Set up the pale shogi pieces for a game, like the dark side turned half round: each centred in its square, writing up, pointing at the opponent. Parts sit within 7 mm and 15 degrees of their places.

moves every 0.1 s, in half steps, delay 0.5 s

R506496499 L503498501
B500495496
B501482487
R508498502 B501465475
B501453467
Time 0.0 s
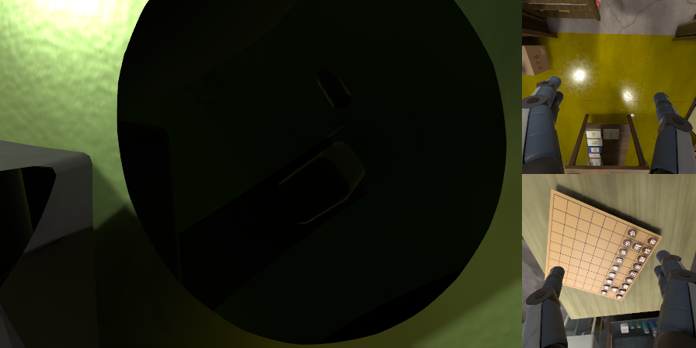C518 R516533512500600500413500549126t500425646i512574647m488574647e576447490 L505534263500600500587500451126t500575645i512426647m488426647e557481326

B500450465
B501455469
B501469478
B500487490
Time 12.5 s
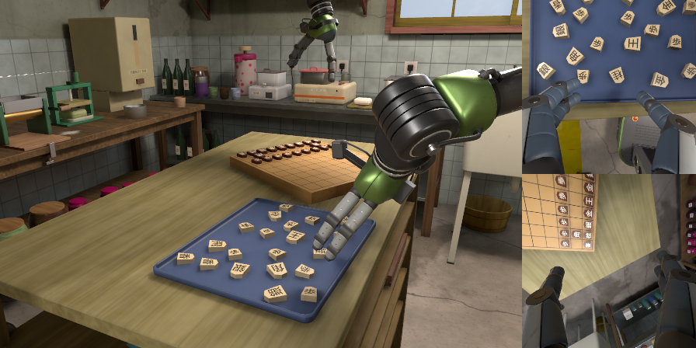C518 R537524573479596516430474566126t500425646i512574647m488574647e607450526 L533572399458588522555506583080t500549645i512452647m488452647e626497395

L504500505499494498500t500491500i500508500m500508500
L504500512498484494500t500488500i500511500m500511500
L505502526495468486500t500488500i500511500m500511500
L506502535493454480500t500488500i500512500m500512500
L507504550491438472500t500488500i500512500m500512500
L509504558495426466500t500489500i500512500m500513500
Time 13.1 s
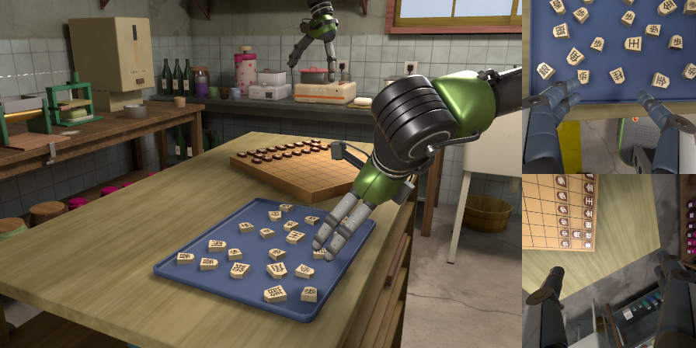C518 R537524573479596516430474566126t500425646i512574647m488574647e607450526 L533573399458588522555506583080t500549645i512452647m488452647e626497395

L509504566498416461500t500492498i500506498m500506498
L509502566506414461500t500497500i500503500m500503500
L507498560508422464500t500493498i500506498m500506498
L507496550510432470500t500485495i500513497m500513497
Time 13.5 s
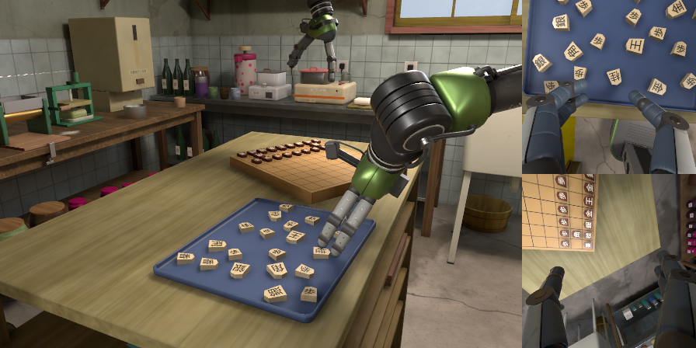C518 R537524573479596516430474566126t500425646i512574647m488574647e607450526 L533573402461591513542505591054t500535646i512464647m488464647e629497393

L508502537509448478500t500498500i500502500m500502500
L506508525508462484500t500506502i500497501m500497501
L504510515506478491500i500494502m500494502
L503508508504488495500i500497501
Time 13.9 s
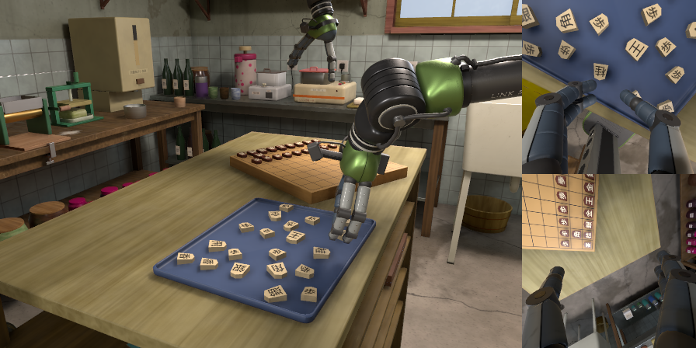C518 R538524573479596516430474566126t500425646i512574647m488574647e607450526 L535574412480598496497503600032t500524645i512475646m488475646e629497387

hold
hold
hold
L500516500500498500500
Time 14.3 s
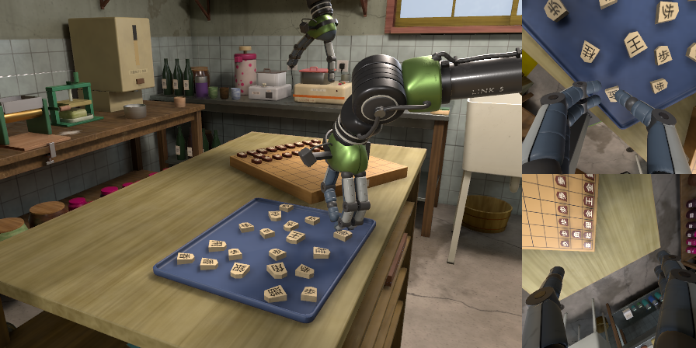C518 R537524573479596516430474566126t500425646i512574647m488574647e607450526 L536575420497600497464501593022t500519644i512480646m488480646e626497385

L497530500
L497534500
L499526498
hold
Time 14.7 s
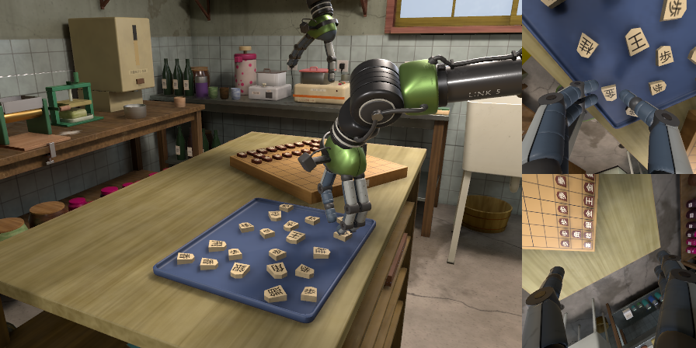C518 R537524573479596516430474566126t500425646i512574647m488574647e607450526 L536576421499600499459501591030t500524645i512477646m488477647e625497386

hold
Lt500501501
hold
hold
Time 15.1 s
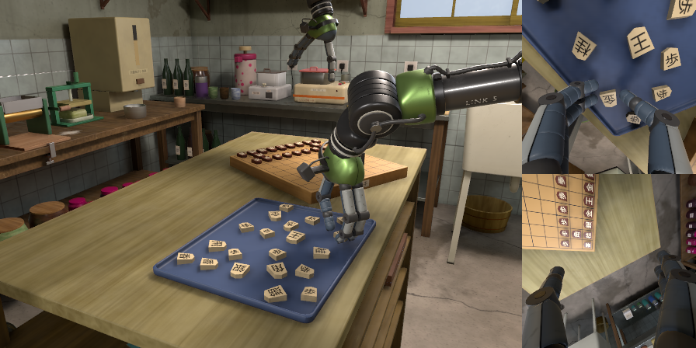C518 R537524573479596516430474566126t500425646i512574647m488574647e607450526 L536580421500600499458501591030t500524645i512477647m488477647e623498386

Lt500497500i500504500m500504500
Lt500496500i500505500m500505500
L502504499500502500500t500495500i500505500m500505500
Lt500495500i500505500m500505500
L503504498t500499500i500501500m500501500
